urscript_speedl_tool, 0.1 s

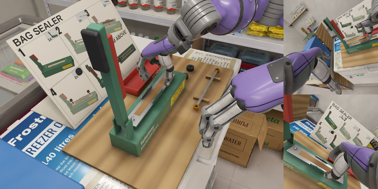R 16 428 558, 0 100 0, -86 0 50, 51, tips 15 14 124, 24 79 125, 6 80 125, -10 40 66. L 139 283 238, 0 100 0, 99 0 -13, 96, tips 15 12 123, 21 -106 124, 4 -106 125, -13 -107 122. Camera 556, -4 66 75, 100 6 0

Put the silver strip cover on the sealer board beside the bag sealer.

speedl(in_tool([0.084, 0.008, -0.005, 0.00, 0.00, 0.00]), a=5) # right
rq_move(120) # right
set_thumb([0.000, 0.000, 0.000]) # right
set_index([0.000, 0.000, 0.000]) # right
set_middle([0.000, 0.000, 0.000]) # right
set_ring([0.000, 0.000, 0.000]) # right
speedl(in_tool([0.000, 0.000, 0.000, 0.00, 0.00, 0.00]), a=5) # left
rq_move(0) # left
set_thumb([0.000, 0.000, 0.000]) # left
set_index([0.000, 0.000, 0.000]) # left
set_middle([0.000, 0.000, 0.000]) # left
set_ring([0.000, 0.000, 0.000]) # left
